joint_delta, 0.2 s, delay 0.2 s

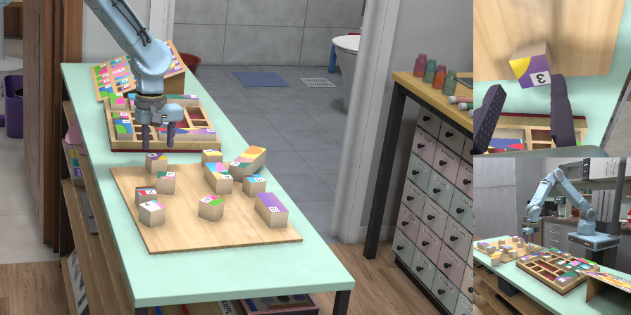R joints 12 44 22 102 -42 45 -100, 587 13 79, 3 -6 -100, -90 -44 0, 48. Torso joints 484. Base. Camera 678 -1659 763, 6 92 -39, 99 -3 10

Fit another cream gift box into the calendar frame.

R585537583467567557383500 B500500500
